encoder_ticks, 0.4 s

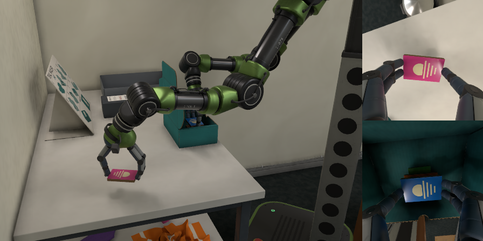R joints -45 33 63 39 -96 94, 443 242 859, 1 -2 -100, 72 -70 2, 75, tips 0 -48 145, 12 45 146, -12 45 146. L joints 59 29 72 23 -69 142, 429 733 869, -1 0 -100, 92 40 -1, 75, tips 0 47 146, 12 -45 147, -12 -46 147. Torso joints 633. Base. Camera -126 1392 1375, 45 -81 -38, -88 -48 0
1531,2428,2767,2490,961,3119,75,0,-48,145,12,45,146,-12,45,146,2724,2378,2870,2314,1264,3662,75,0,47,146,12,-45,147,-12,-46,147,633,0,0,2048

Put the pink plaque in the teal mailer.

1532,2427,2728,2492,997,3089,61,0,-38,145,12,37,146,-12,37,146,2738,2190,3195,2332,1103,3662,61,0,38,146,12,-37,146,-12,-39,147,633,0,0,2048
